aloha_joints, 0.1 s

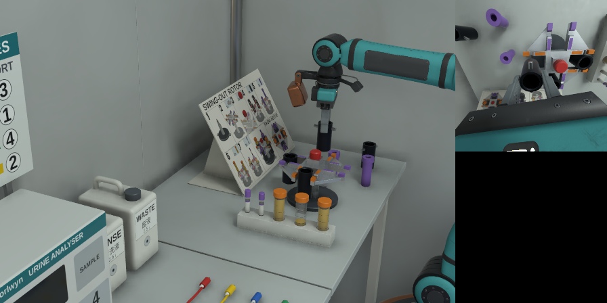R joints -1 -19 108 0 91 -17, 456 5 1047, 0 0 -100, -31 95 0, 41. Camera -252 1646 1730, 49 -77 -40, -84 -54 1
[-0.012, -0.335, 1.888, 0.003, 1.588, -0.299, 0.37]

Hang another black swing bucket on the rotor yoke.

[-0.014, -0.336, 1.894, 0.003, 1.583, -0.301, 0.30]
